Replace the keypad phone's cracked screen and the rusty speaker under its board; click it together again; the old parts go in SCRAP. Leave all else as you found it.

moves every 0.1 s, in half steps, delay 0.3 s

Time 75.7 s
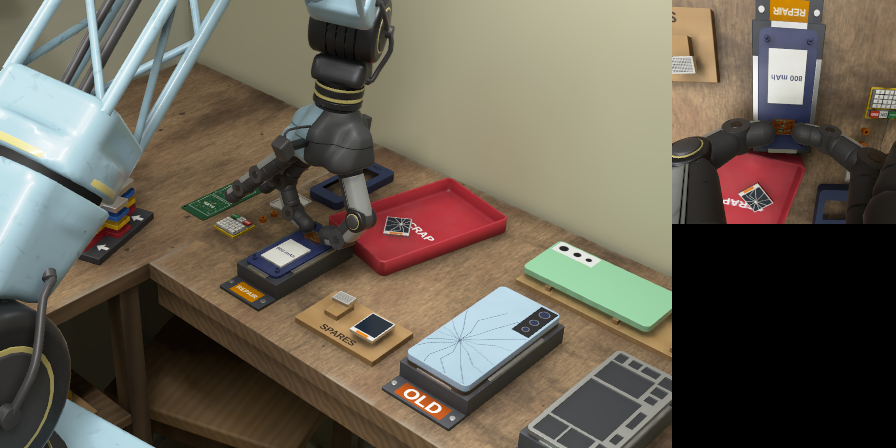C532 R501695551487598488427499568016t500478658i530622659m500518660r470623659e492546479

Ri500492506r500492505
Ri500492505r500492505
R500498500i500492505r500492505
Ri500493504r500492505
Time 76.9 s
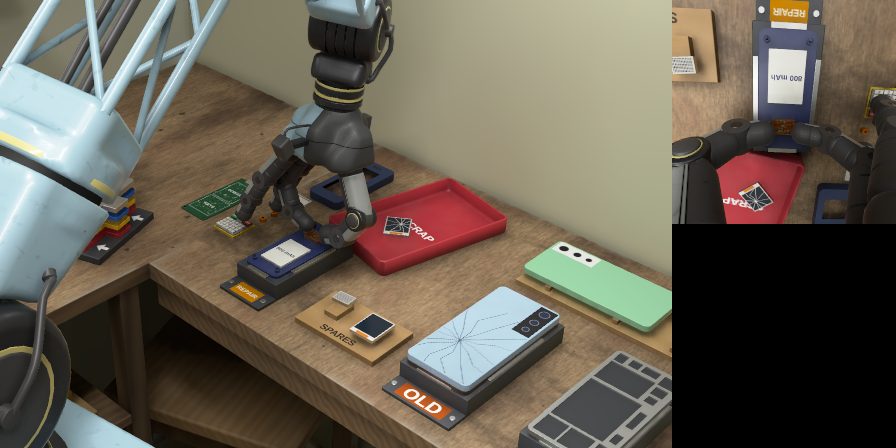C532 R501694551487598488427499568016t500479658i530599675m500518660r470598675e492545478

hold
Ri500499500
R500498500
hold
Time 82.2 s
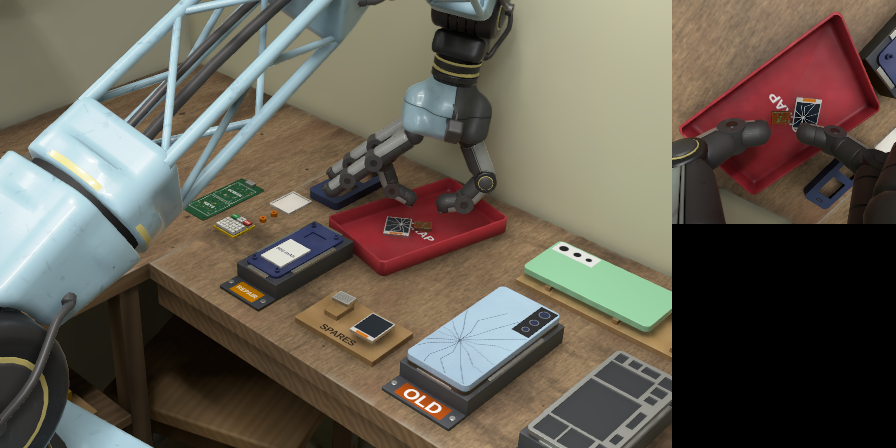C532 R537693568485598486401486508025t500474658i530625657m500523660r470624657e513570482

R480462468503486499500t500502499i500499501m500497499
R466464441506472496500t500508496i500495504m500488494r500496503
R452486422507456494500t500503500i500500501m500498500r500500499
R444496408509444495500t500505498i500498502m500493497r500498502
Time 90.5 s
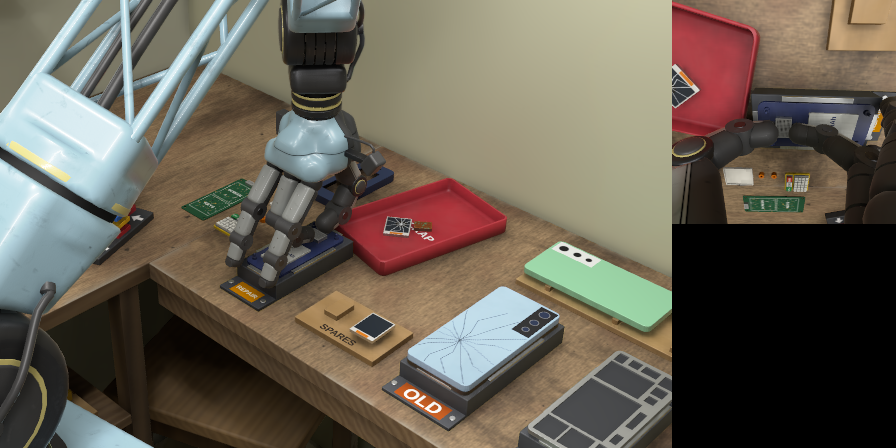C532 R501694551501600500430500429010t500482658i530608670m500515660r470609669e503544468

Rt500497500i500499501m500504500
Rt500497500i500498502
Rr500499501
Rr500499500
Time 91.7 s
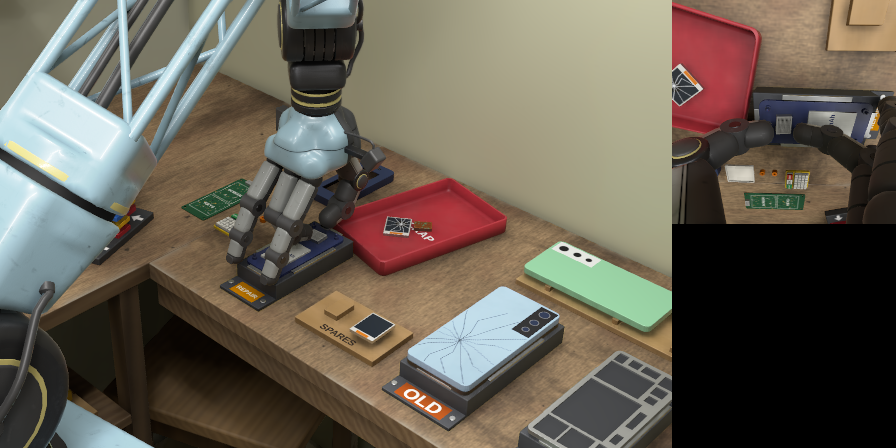C532 R501692551501600500430501429019t500477658i530606671m500520660r470607669e502542467

Ri500512491r500510492
R505498504501500496500t500497500i500508493m500504500r500507494
R514500514504500489500t500496500i500505496
R514500519506500485500m500504500r500505496
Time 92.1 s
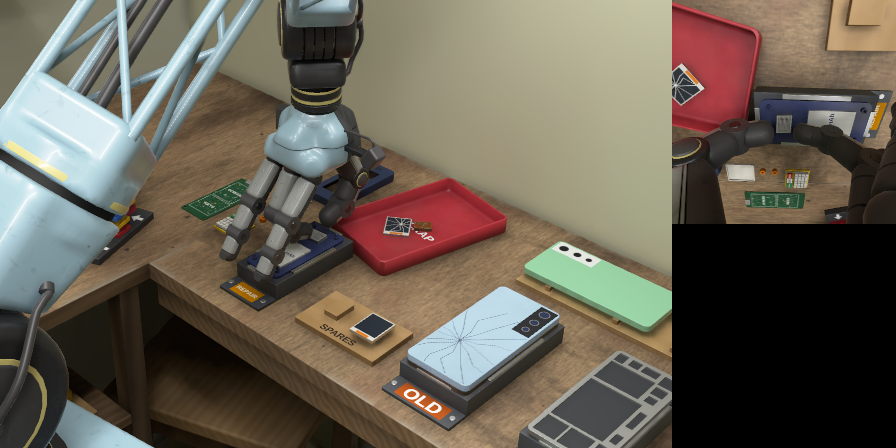C532 R501692551501600500430501429019t500477658i530618663m500520660r470619662e502542467

R509500515504500489500t500498500i500505496
R507502505503500493500
R504504501i500502498
R500506500
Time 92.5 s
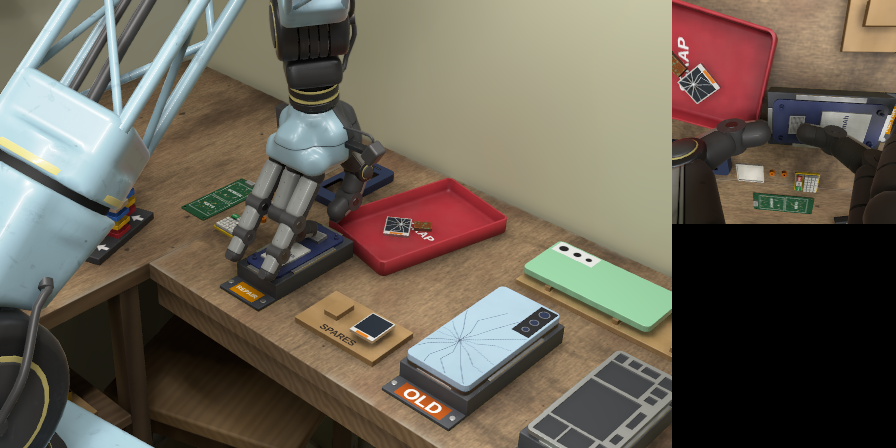C532 R504692554509600504430509429026t500474658i530623659m500524660r470623658e498541470

R500506500
hold
R498500499
R498500499
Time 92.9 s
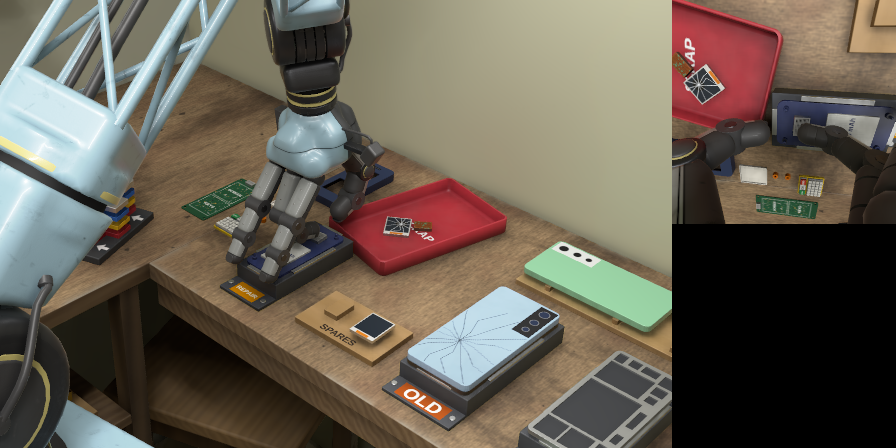C532 R505693554511599504431511429027t500474658i530624657m500524660r470625657e497541471

R496500499
hold
R497500501
R497500501
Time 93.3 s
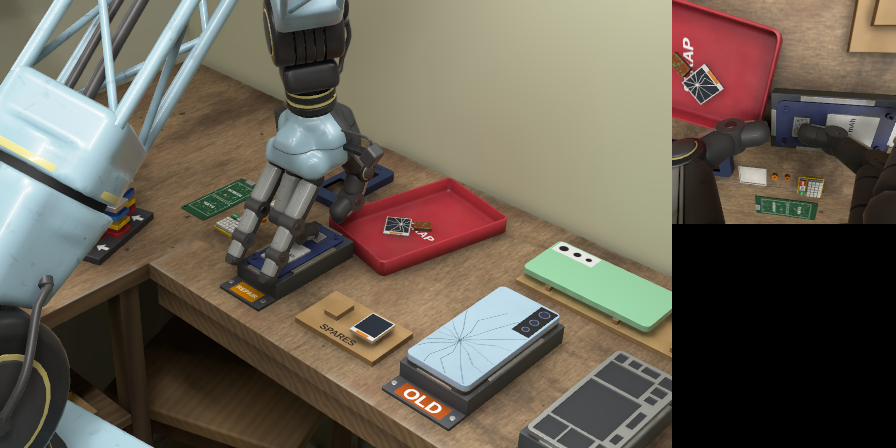C532 R504693554511599504431511429027t500473658i530624657m500524660r470625657e496541471

R498496499
R504494501501500503500
R513494505505500504500
R515498506505500504500
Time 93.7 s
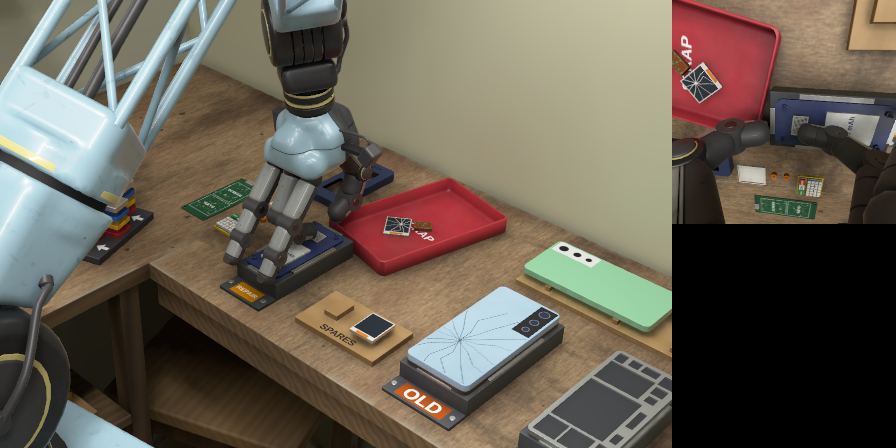C532 R504693554511599504431511429027t500473658i530624657m500524660r470625657e496541471

R507498503
hold
hold
hold
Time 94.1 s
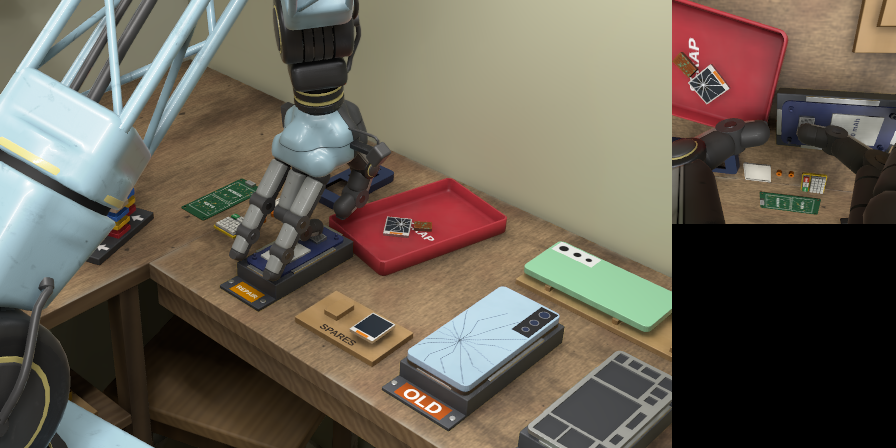C532 R506692555508599507430511429027t500473658i530624657m500524660r470625657e499541469

R501486498499516502500
R500474496499536502500
R499474493499556502500
R497484492499568504500
R497494490499574504500
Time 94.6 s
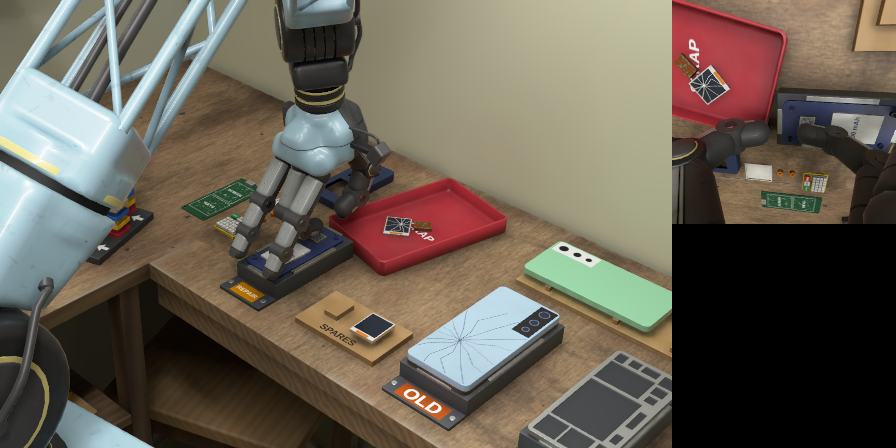C532 R506690555508599506425510435027t500474658i530624657m500524660r470625657e497540468

R498496488499576504500
R498496488499576504500
R498498488499576504500
R498502488499576504500
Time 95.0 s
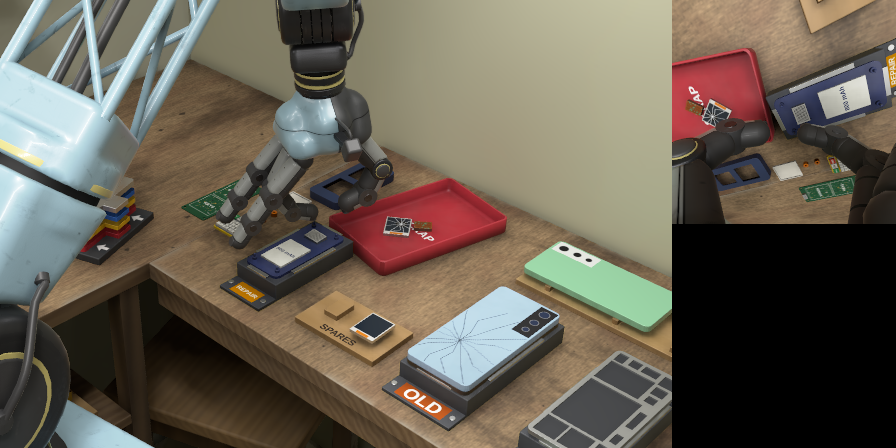C532 R505688553508600502402508480027t500474658i530624657m500524660r470625657e490537470

R496502488501576503500e470492511
R497502486501572503500e470490510
R498504484501564503500
R500504489500538500500
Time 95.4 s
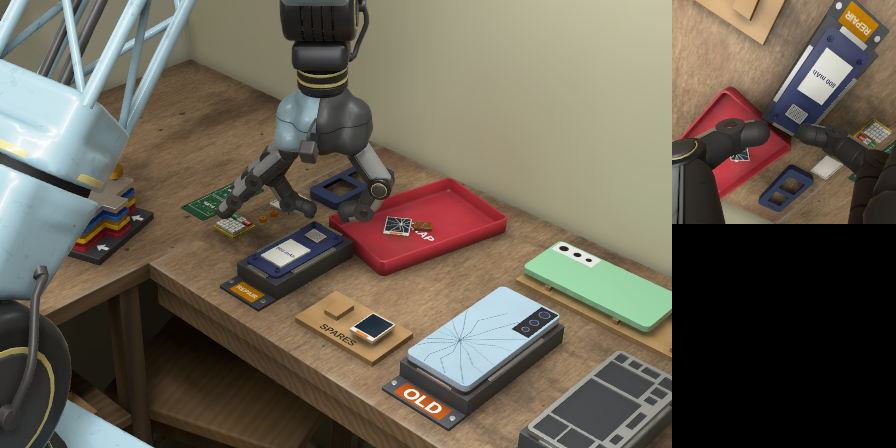C532 R505687551504600498407505537027t500474658i530624657m500524660r470625657e485535472

R500504496500512500500
hold
hold
hold
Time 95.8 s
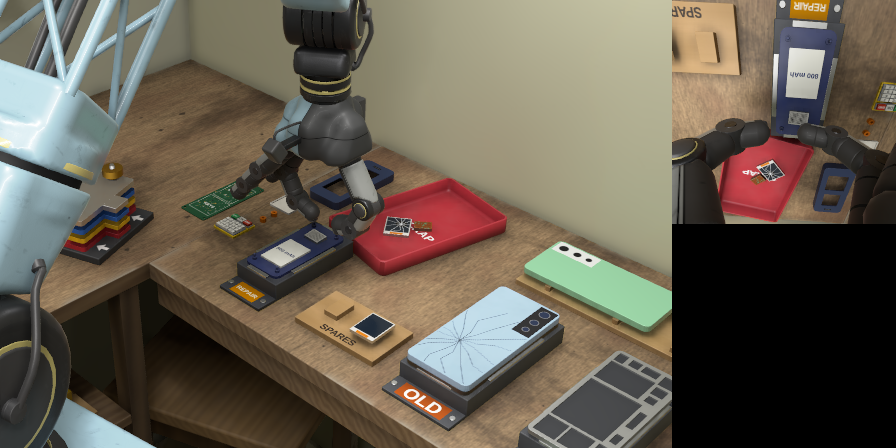C532 R504688548503600498428504569027t500474658i530624657m500524660r470625657e481534473

hold
R499510502504500495500
R499518504507500492500
R495520502
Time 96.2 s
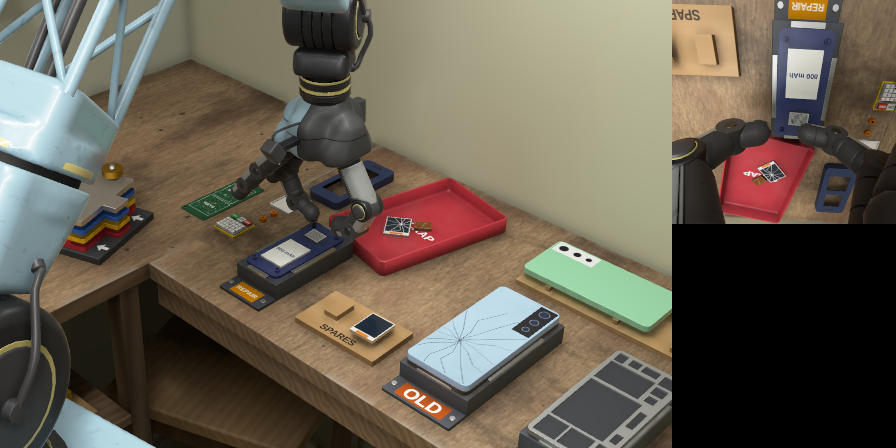C532 R504688548502600498427503569027t500474658i530624657m500524660r470625657e482535473

R497518501
R502512501501500498500
R500508500
R498504499
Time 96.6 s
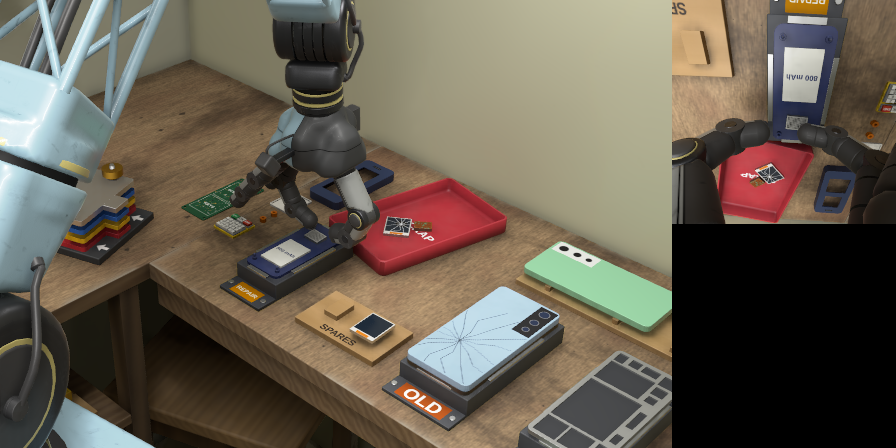C532 R504692549506600501427504569027t500474658i530624657m500524660r470625657e480535475

R500504500
R500502500
R498502499
R497502497
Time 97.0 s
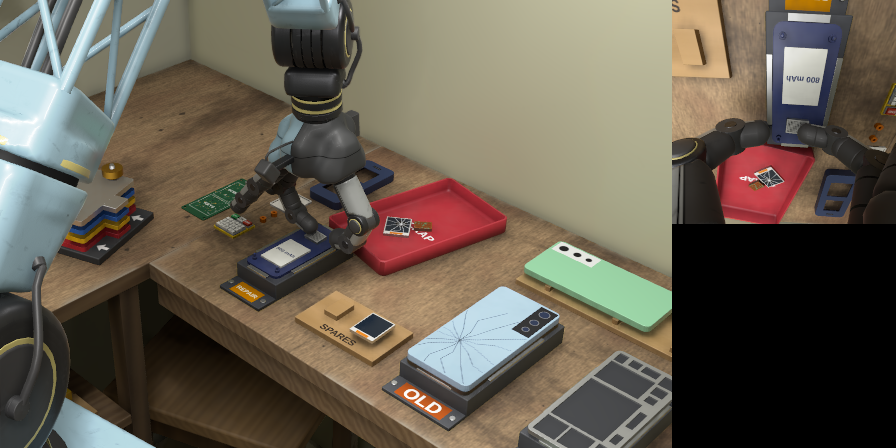C532 R504694549506600501427504569027t500474658i530624657m500524660r470625657e479536476

hold
R499500497m500501501
R499500497
R499496497
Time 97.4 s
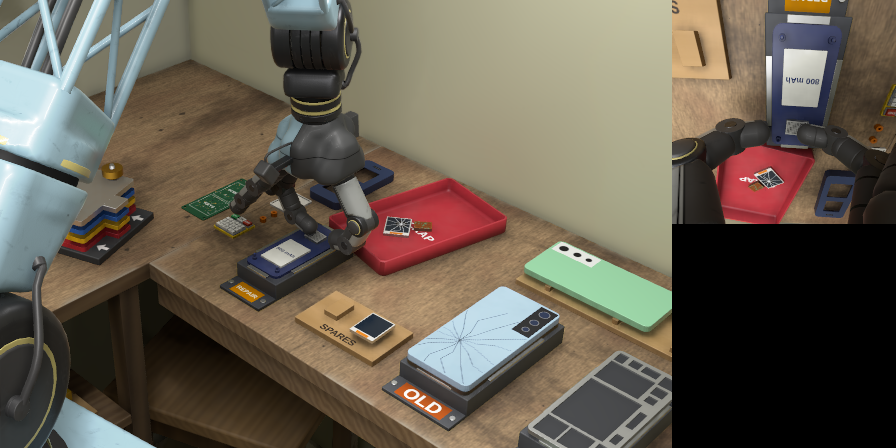C532 R504694548506600501427504569027t500474658i530624657m500524659r470625657e479536476

R501492498499500502500m500501501
R508492497496500505500
R516494493493500508500
R515498495
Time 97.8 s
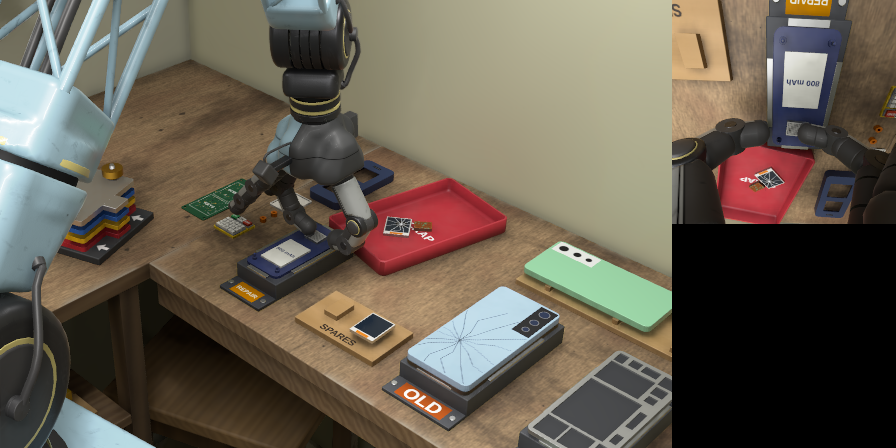C532 R503693548506600501427504569027t500473658i530624657m500524660r470625657e479535476

R505500498
hold
hold
R489500511507500499500
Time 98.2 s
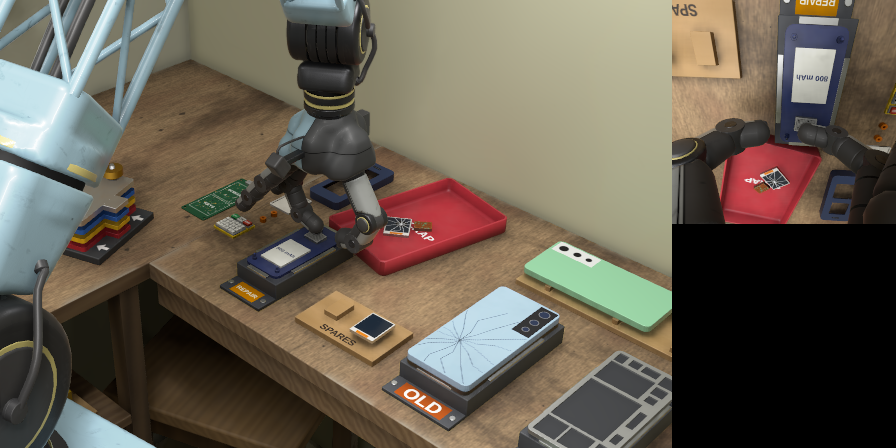C532 R506692547503600498427503569028t500473658i530624657m500524660r470625657e483536475

R477500521512500496500
R475502518512500496500
R484504513510500496500
R493504506
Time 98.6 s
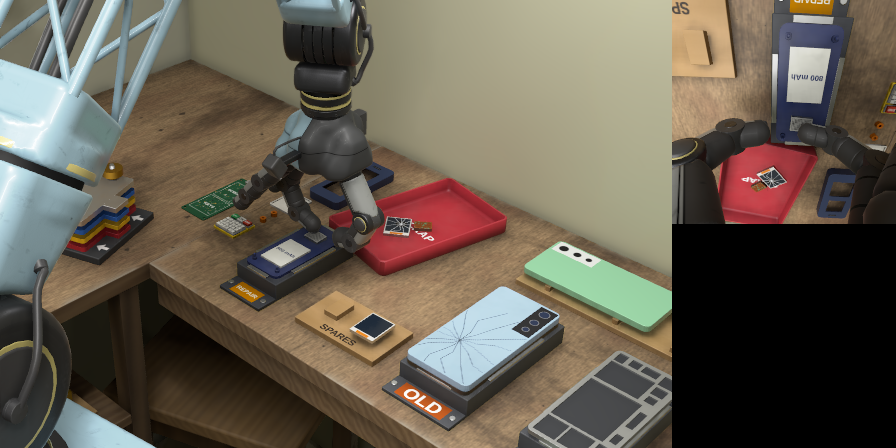C532 R503692549504600502427501569028t500473658i530624657m500524660r470625657e481535475

R497506503
R502506501
R503504499
R500502500
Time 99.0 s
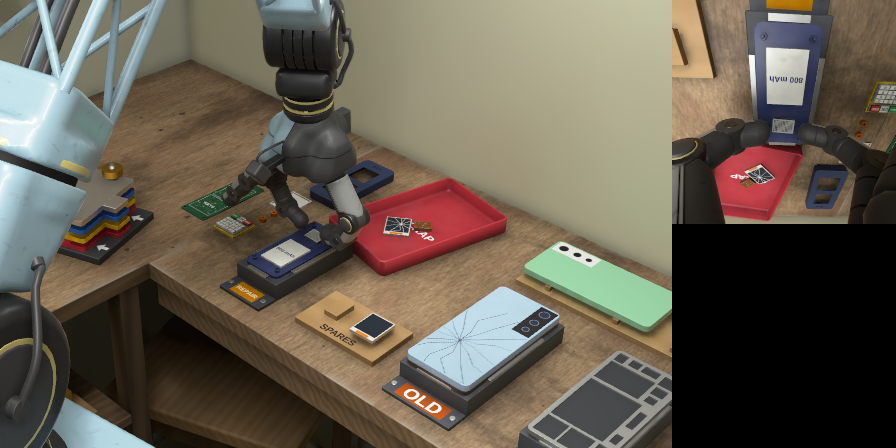C532 R501693551505600507427499569028t500474658i530624657m500524660r470625657e479535475

hold
R500500500
hold
hold
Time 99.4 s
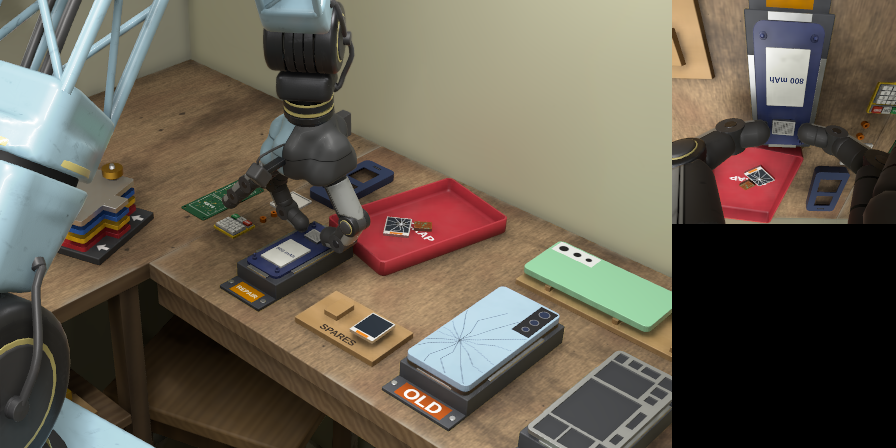C532 R501694551505600507427499569028t500474658i530624657m500524660r470625657e479535476

hold
Rt500504500m500496499
Rt500505500m500494499
hold
Rt500504500m500495500
Rm500496500
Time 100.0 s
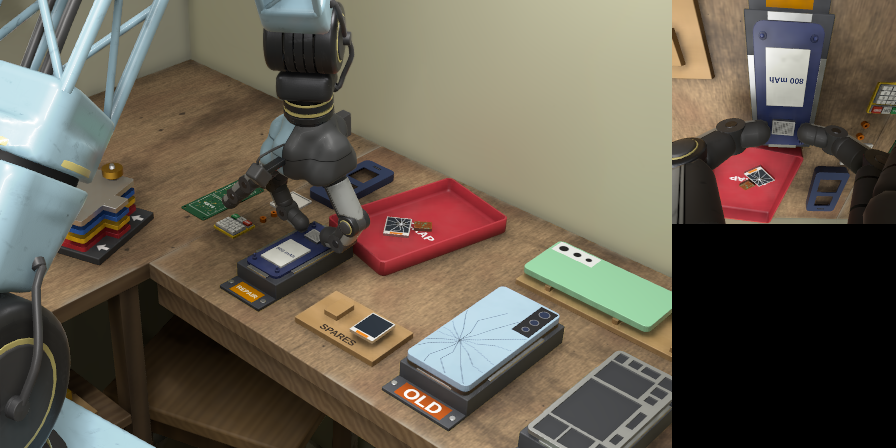C532 R501694551505600507427499569025t500475658i530624657m500523660r470625657e479535476

Rt500498500m500499500
Rt500499499i500498501m500498499r500498502
Rt500500499i500493506m500497498r500494505
Rt500502499i500493506m500496498r500493506
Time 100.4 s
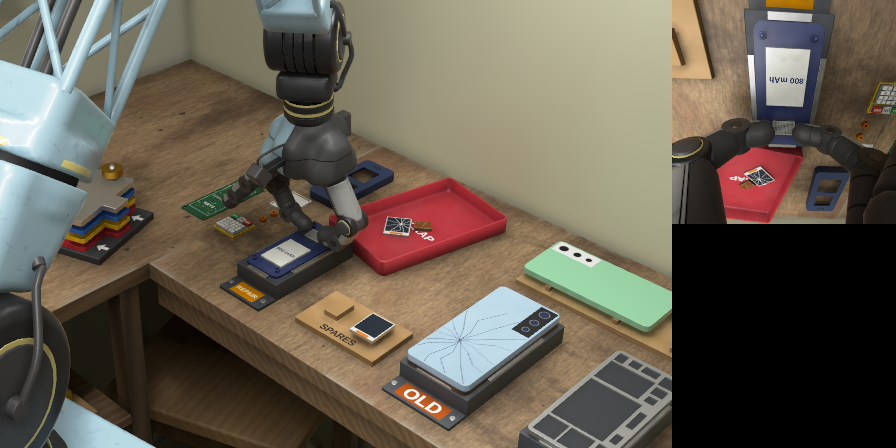C532 R501694551505600507427499569017t500478658i530624657m500518660r470625657e479535476

Ri500492506r500493506
Ri500492506r500492506
Ri500492506
R501498498499500502500i500492505r500496503
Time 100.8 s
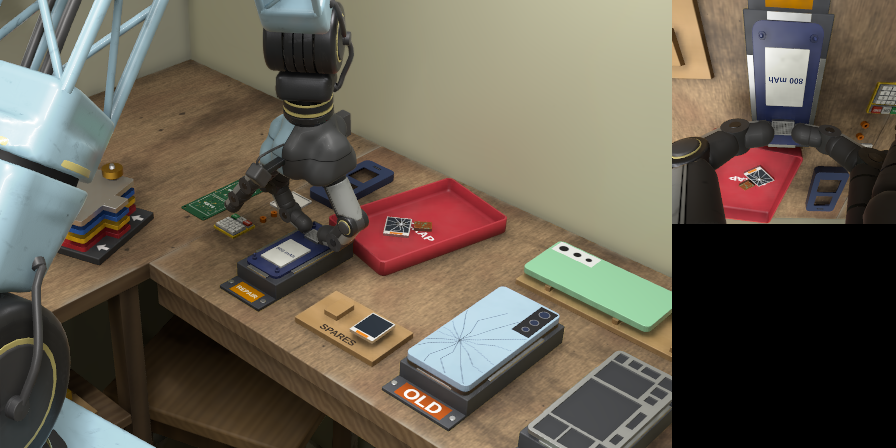C532 R501694551505600507427499569017t500478657i530617663m500518660r470619662e479535476

R500498500499500504500t500502499i500494504r500496503
R500498500496500505500m500496498r500496503
R500500500493500508500i500498501r500497502
R500500500493500508500i500498501
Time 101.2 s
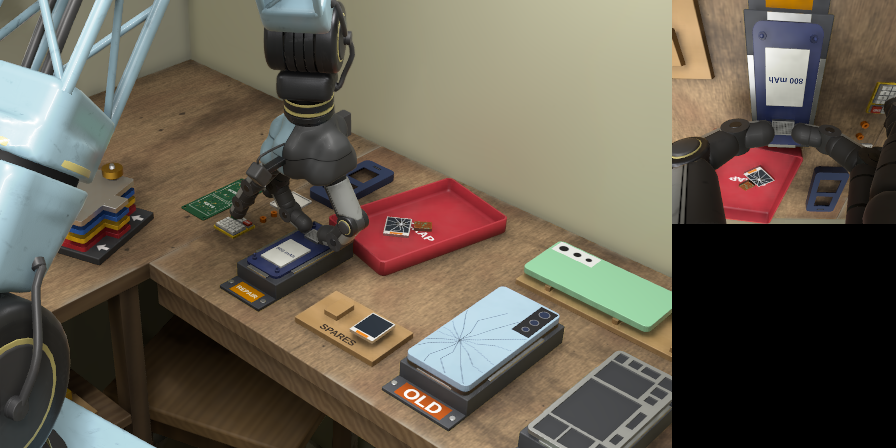C532 R501694551505600506427499569017t500478658i530609669m500518660r470613666e480535475

R502502501495500507500
hold
Rr500499500
hold
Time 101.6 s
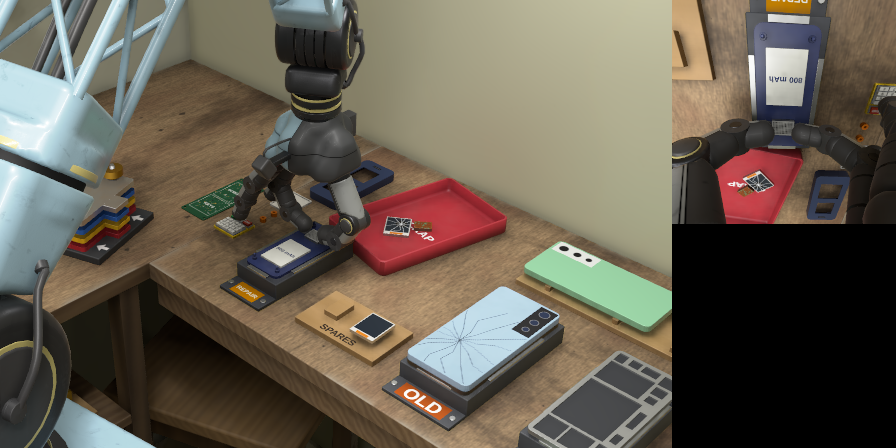C532 R501694551500600502427499569017t500478658i530606671m500518660r470609669e483537476

hold
R500500500497500503500r500497502
R498498499493500506500
hold
R500500500497500501500
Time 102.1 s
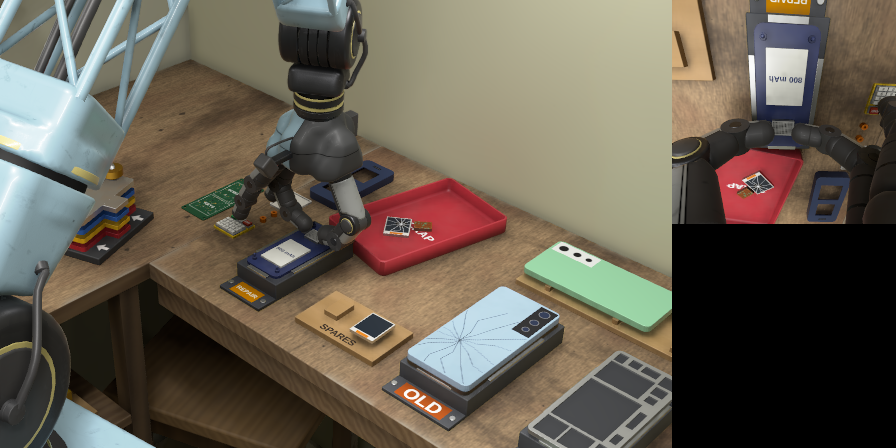C532 R501694551498600500427499569017t500478658i530606671m500518660r470608669e485538476

R500502500
hold
hold
hold
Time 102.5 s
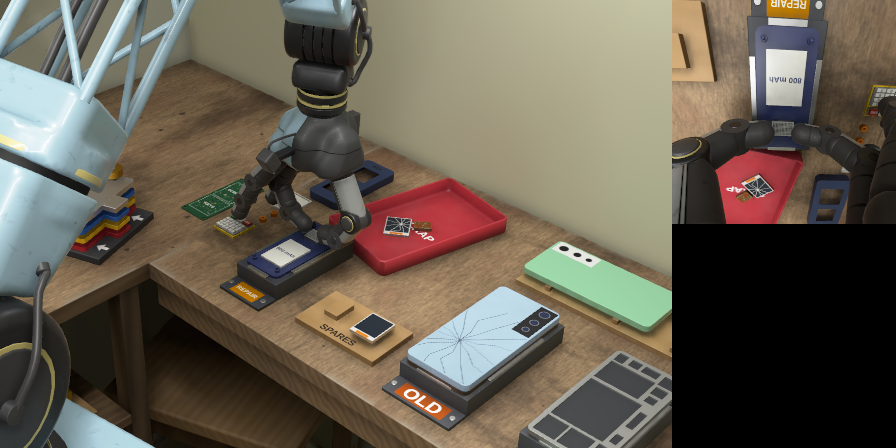C532 R501694551497600498427499569017t500478658i530606671m500518660r470605671e486539476

Rt500501499m500498499
Rt500501500m500499500
Rt500499500m500501500
hold
Rt500498500m500502500
Rt500496500i500508495m500505500r500508495
Ri500513491m500505500r500513491
Ri500514490r500514490
Ri500511491r500511491
Ri500508494m500501500r500508494
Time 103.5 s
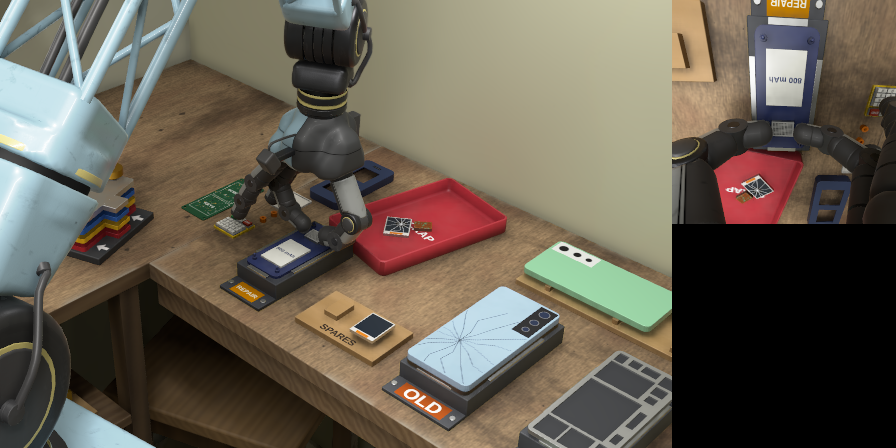C532 R501694551497600498427499569024t500475658i530612667m500522660r470612667e486539477

R500498500i500505496
R500494500r500503497
R500490500501500498500
R499488497504500495500i500502498
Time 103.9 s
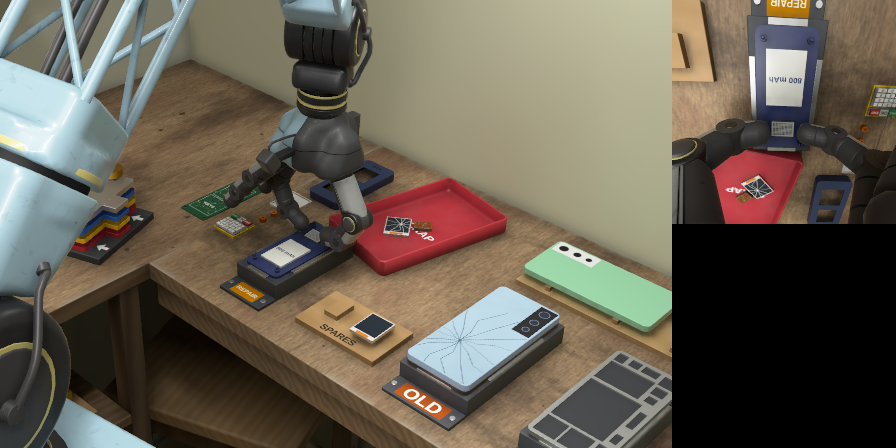C532 R501694551497600498427499569027t500474657i530624657m500524660r470623658e486539477

R499490497505500493500i500504496
hold
hold
hold
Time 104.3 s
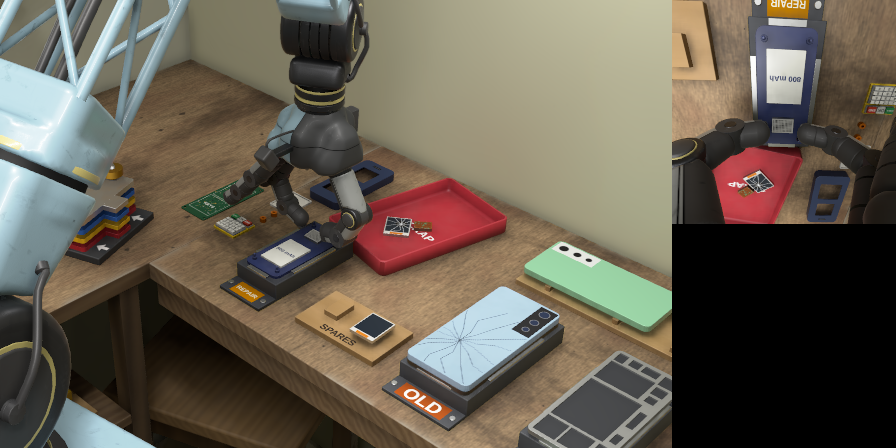C532 R501692551499600500428500569027t500473657i530622660m500524660r470624657e483537475

R513500490499500497500i500503497
R527502481495500496500
R525504482
R515506489499500497500
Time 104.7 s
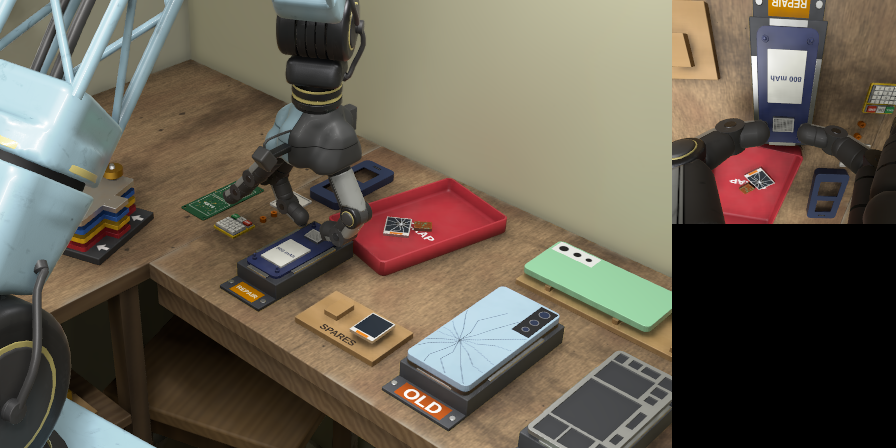C532 R502692550501600500427501569027t500473657i530622660m500524660r470624657e483537475

R507508494i500503497
R501512496
R499514497
R497512497i500503497
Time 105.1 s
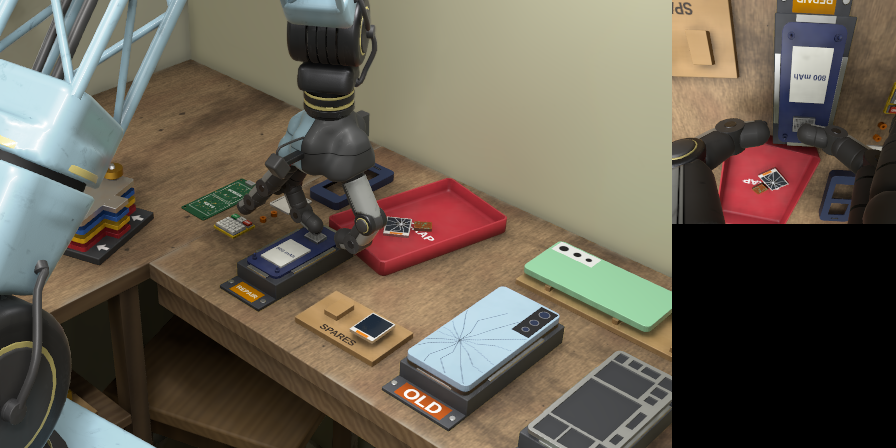C532 R506693548503600498427503569027t500473658i530621660m500524660r470624657e484537475

R498512495m500501502
R498516495m500502503
R498520495i500503497
R498522495m500503505
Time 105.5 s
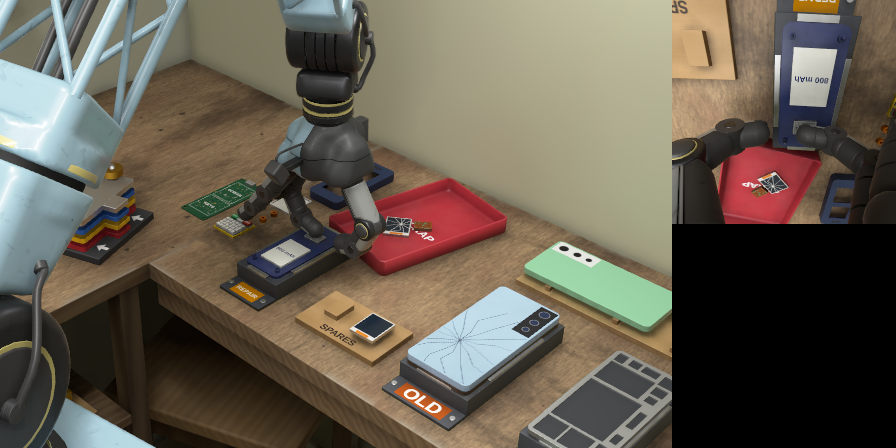C532 R505695548503600499427503569026t500473658i530619662m500522657r470624657e484537476

R500520494i500503497m500504506
R502516494i500503497m500506508
R502508494m500506509
R502496494m500507509
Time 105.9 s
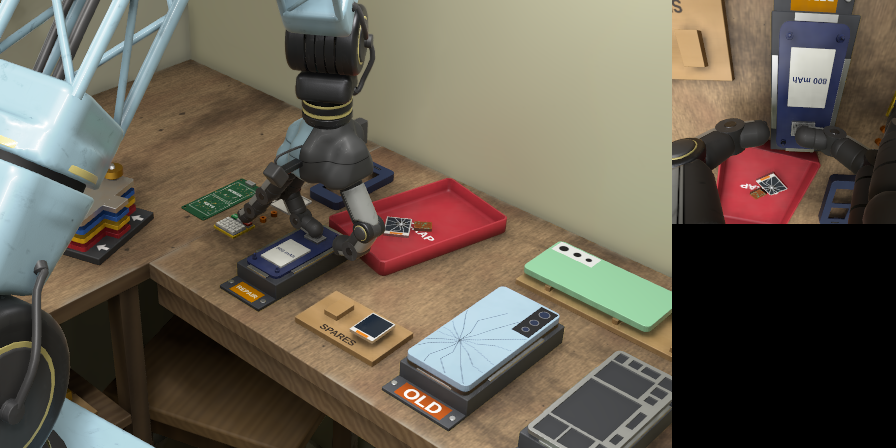C532 R505695548502600500428502569024t500473658i530617663m500521655r470624657e484538476

R501490496m500507508
R496488500i500506495m500507506
R481488516499500502500
R468490526502500505500
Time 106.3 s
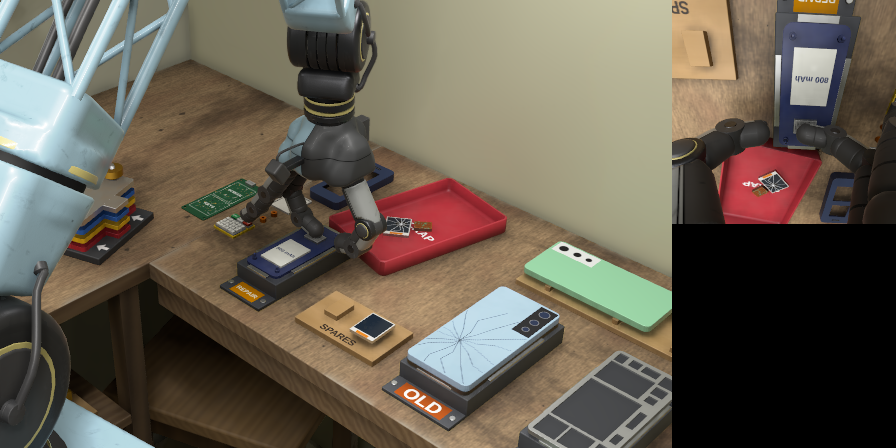C532 R506693547502600499428502569027t500473658i530615665m500524662r470624657e484537475

R477494521i500505496m500497496
Ri500505496m500495495
Ri500505496
Ri500504496m500498498
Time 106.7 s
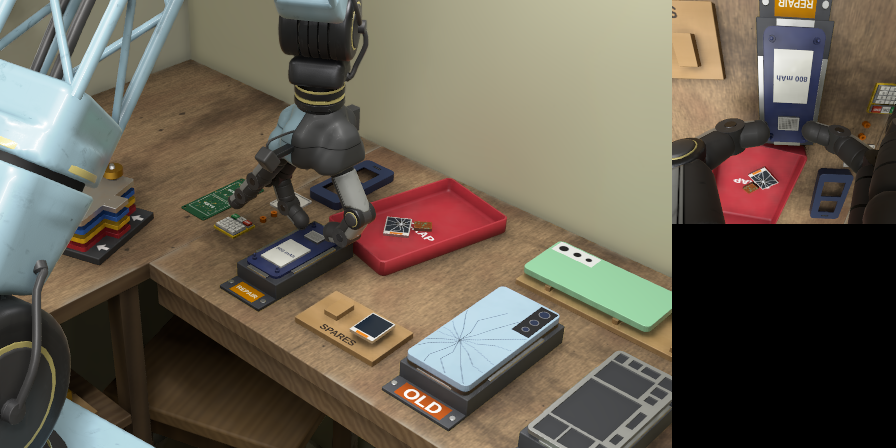C532 R501692551500600499427500569033t500473658i530618663m500529665r470624657e483537475

R497498501t500498500i500503497m500501499
R485490516t500494500m500505499
R469482533t500491500m500509500
R452486554t500492500m500508500
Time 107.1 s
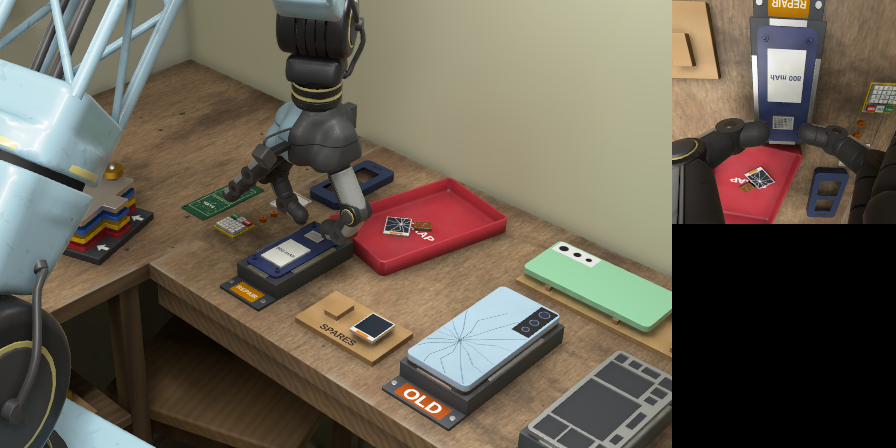C532 R501691551500600499427500569028t500473658i530623659m500525660r470624657e483537475

R437496570
R432500576
R430500577m500501500
R432500576
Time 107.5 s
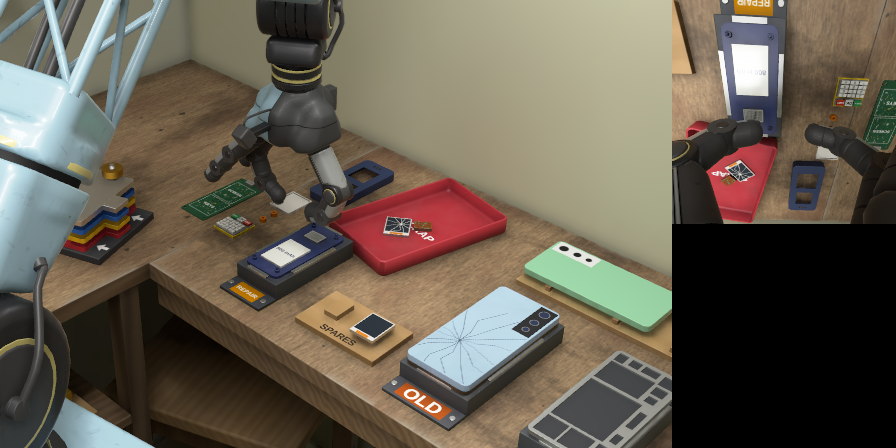C532 R491689562500600499428500569045t500465657i530624657m500533660r470624657e478539480

R433504574
R438518568
R447536556
R469546533
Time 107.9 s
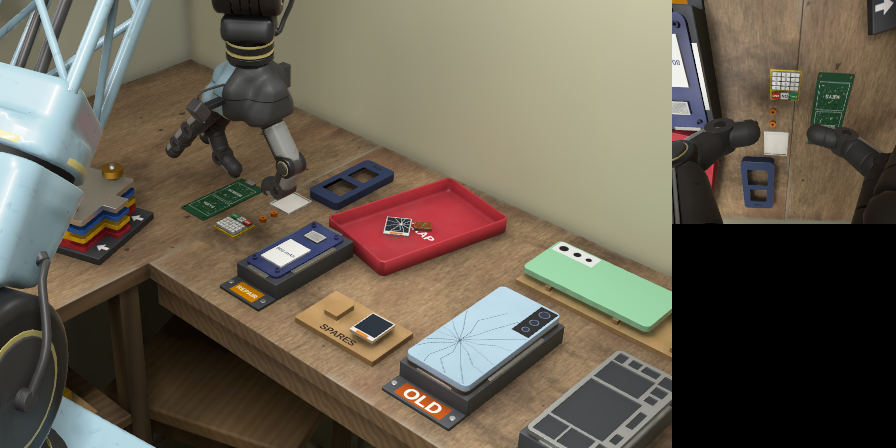C532 R476689578500600499428501569047t500464657i530624657m500534660r470624657e470546490

R491544511
R500526500
R501512498
hold
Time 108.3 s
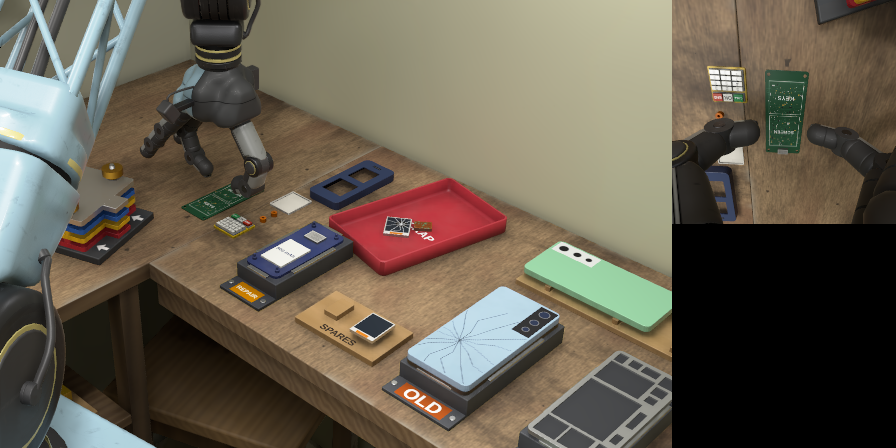C532 R468697586500600499428501569047t500464657i530624657m500534660r470624657e466554497

R501500498502500501500
hold
hold
R499508502
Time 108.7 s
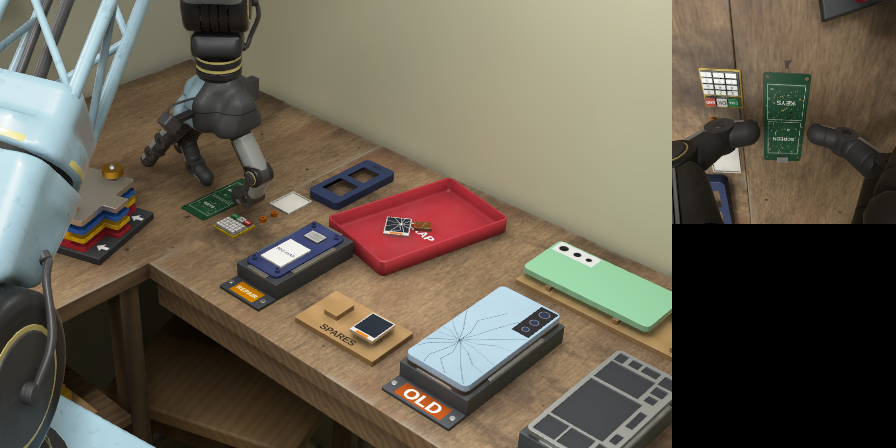C532 R468699586500600500428500569047t500464657i530624657m500534660r470624657e467555497

R499514502
R499514502
R500508500
R500504500
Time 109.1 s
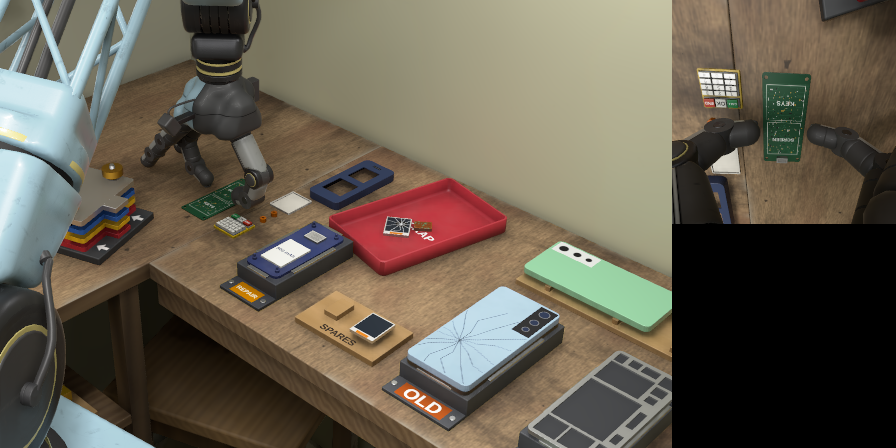C532 R468701586500600500428500569047t500464657i530624657m500534660r470624657e467556498

R500504500
hold
R501502498
hold
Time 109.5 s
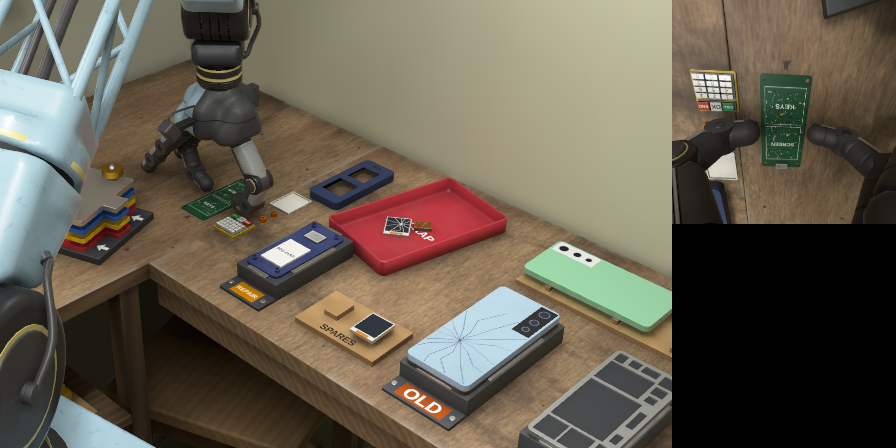C532 R468702586500600500428500569046t500464657i530624657m500534660r470624657e467556499

Rm500501501
Rt500501501m500499501
Rt500504500m500495500
hold
Rt500503500m500495500
R500502500t500505500m500495500
Rt500501500m500499500
Rt500502499i500497503m500498499r500498503
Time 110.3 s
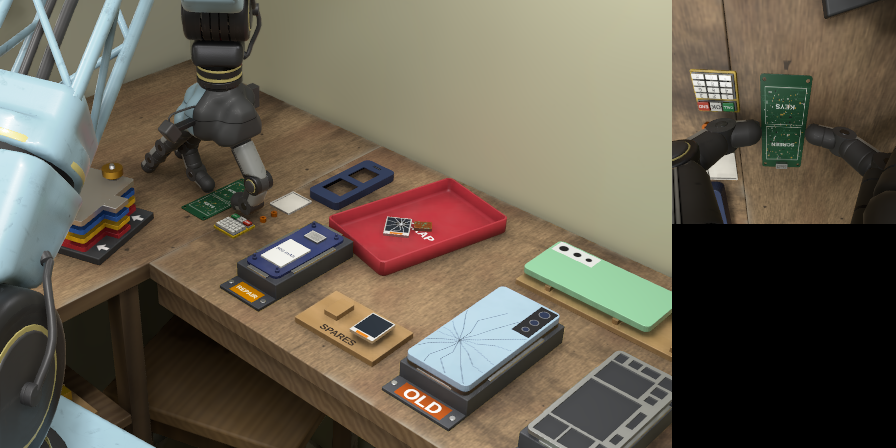C532 R468702586500600500428500569040t500466658i530624657m500530660r470624657e467556499

Rt500502499i500494505r500496504
Ri500493506r500495505
Rr500492506
Ri500495504r500495504
hold
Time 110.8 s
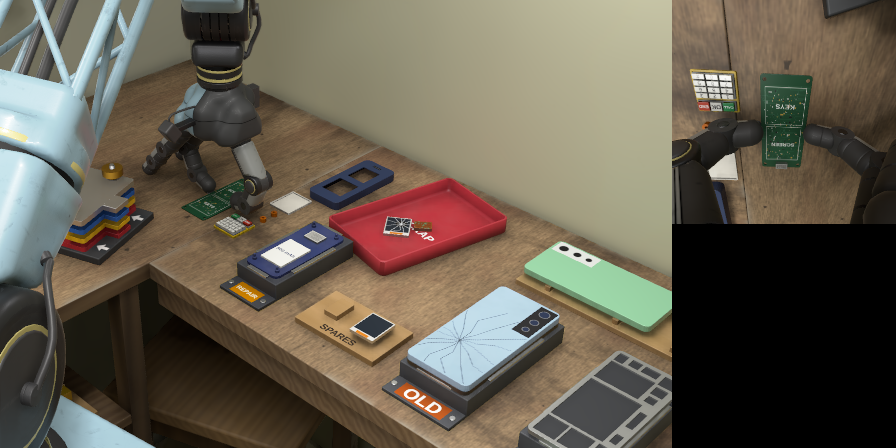C532 R468702586500600500428500569040t500467658i530620661m500530660r470622660e467556499

Rr500495504
R501498498
R501492498
R501486498r500497502
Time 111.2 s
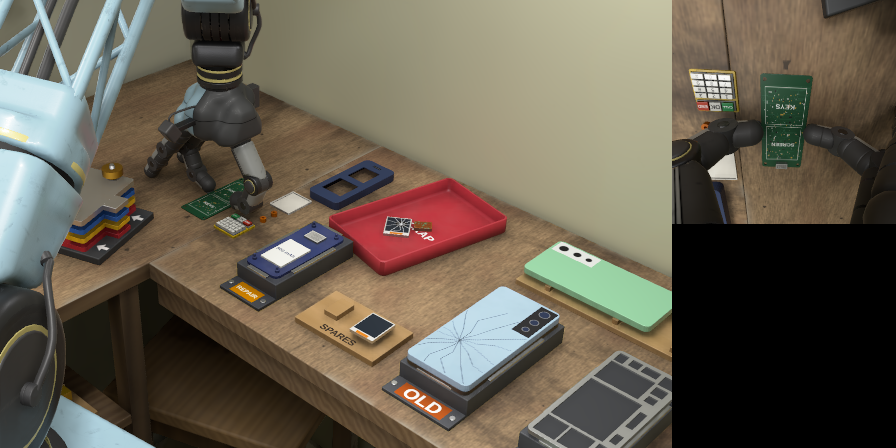C532 R468702586499600501427499569040t500467658i530617663m500530660r470618663e467556498

R500482500
R499480502
R500480500
R500488500
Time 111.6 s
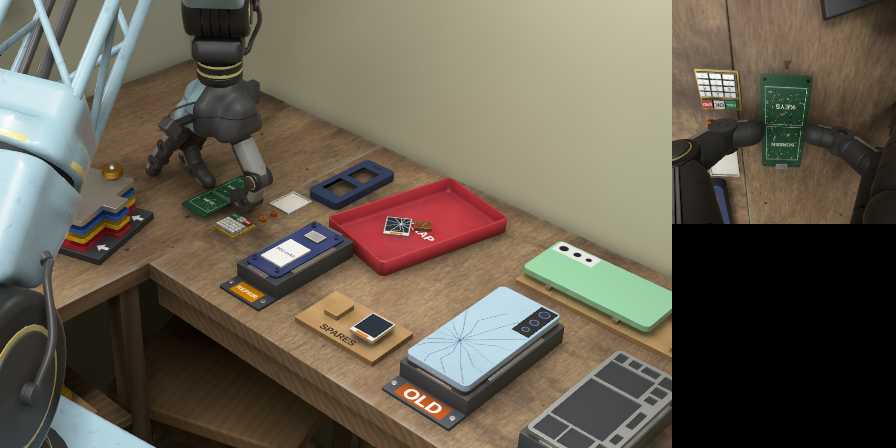C532 R468699586500600500428500569040t500467658i530615665m500530660r470614666e467555497

hold
R500500500
hold
R501494498
